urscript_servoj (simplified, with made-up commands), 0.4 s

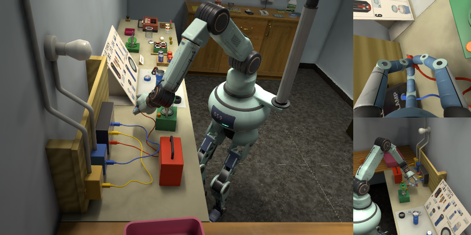R joints 6 38 105 -61 57 -35, 436 -233 118, -15 -73 -66, 16 64 -75, 4, tips 0 -6 141, 11 4 144, -11 3 144. Torso joints 280. Base. Camera 1159 603 874, -62 -52 -59, -69 72 10
servoj([0.0978, 0.6553, 1.8263, -1.0702, 0.9954, -0.6136])
rq_move(248)
set_thumb([0.000, -0.006, 0.141])
set_index([0.011, 0.004, 0.144])
set_middle([-0.011, 0.003, 0.144])
set_torso([0.280])
set_base([0.000, 0.000, 0.0000])

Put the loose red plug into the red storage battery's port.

servoj([-0.1084, 0.5595, 2.0121, -1.1752, 0.9806, -0.5102])
rq_move(253)
set_thumb([0.000, 0.000, 0.137])
set_index([-0.013, -0.003, 0.129])
set_middle([0.013, -0.003, 0.129])
